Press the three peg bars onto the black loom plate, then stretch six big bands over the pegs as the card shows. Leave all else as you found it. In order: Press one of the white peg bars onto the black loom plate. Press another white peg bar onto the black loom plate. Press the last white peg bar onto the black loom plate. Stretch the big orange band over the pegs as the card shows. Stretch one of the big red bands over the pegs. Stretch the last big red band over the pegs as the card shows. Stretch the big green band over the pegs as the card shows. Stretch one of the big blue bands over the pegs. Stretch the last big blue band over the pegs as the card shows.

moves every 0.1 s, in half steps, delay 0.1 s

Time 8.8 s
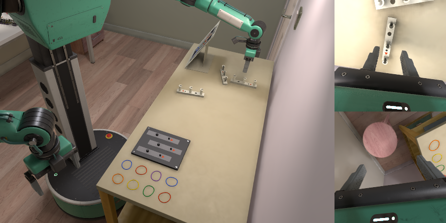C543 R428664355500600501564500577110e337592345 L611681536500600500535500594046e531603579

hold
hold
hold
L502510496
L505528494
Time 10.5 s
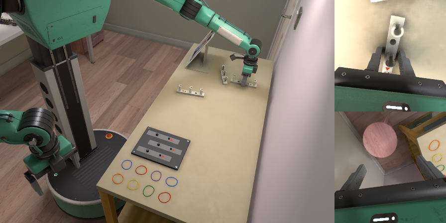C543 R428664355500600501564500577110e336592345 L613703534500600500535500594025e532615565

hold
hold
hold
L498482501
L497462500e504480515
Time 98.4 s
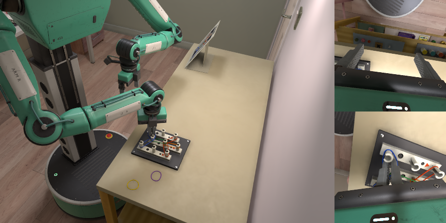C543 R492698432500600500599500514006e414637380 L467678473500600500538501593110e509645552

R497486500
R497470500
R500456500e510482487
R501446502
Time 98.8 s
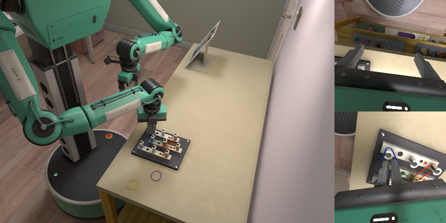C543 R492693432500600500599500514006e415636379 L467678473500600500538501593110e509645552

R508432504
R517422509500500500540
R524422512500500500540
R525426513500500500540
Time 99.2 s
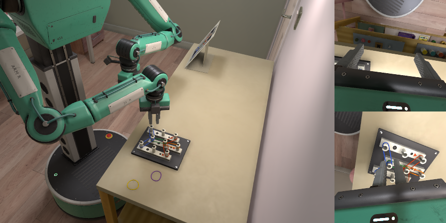C543 R495677433500600500599500514038e421631378 L467678473500600500538501593110e509645552

R523438510500500500540e535472503
R517452509499500498540
R509468505500500500534
R505480504
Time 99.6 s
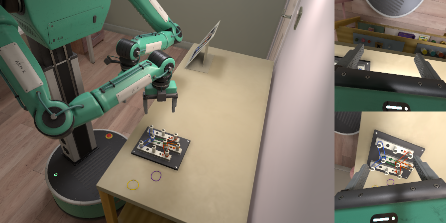C543 R500667435500600500599500514106e426627379 L467678473500600500538501593110e509645552

R501488502
hold
R497498500
hold
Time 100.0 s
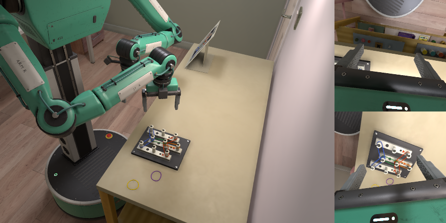C543 R500665435500600500599500514110e427626379 L467678473500600500538501593110e509645552

hold
hold
hold
hold
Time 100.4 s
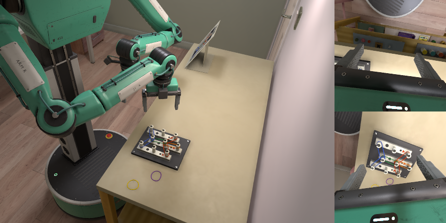C543 R500665435500600500599500514110e427626379 L467678473500600500538501593110e509645552

hold
hold
hold
hold
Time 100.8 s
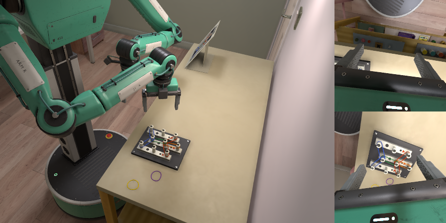C543 R500666435500600500599500514110e427626379 L467678473500600500538501593110e509645552

done
